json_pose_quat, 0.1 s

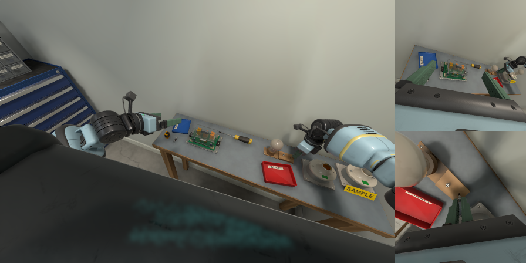R 568 -364 50, 0 0 -100, 79 -62 -1, 8. L 419 246 280, 80 -39 -44, -30 -91 27, 110. Base. Camera 83 22 641, 63 19 -75, 29 -96 0
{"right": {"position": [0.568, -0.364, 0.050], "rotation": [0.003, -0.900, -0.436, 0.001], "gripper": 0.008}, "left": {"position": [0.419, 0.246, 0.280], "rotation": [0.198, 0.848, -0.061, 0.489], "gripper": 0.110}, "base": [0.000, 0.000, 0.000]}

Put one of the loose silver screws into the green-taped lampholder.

{"right": {"position": [0.562, -0.380, 0.075], "rotation": [0.003, -0.865, -0.502, 0.004], "gripper": 0.000}}
